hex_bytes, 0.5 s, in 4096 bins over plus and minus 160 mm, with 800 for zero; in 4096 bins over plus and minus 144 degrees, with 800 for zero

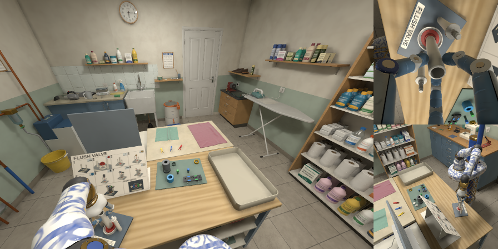R -391 656 286, -6 99 11, 19 -10 98, 23, tips 0 -20 146, 17 10 146, -16 10 146. Base. Camera 1624, 0 51 86, 100 0 0

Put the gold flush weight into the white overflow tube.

7EB87C656800800800BC08007A581185B82F81679A831814800800800
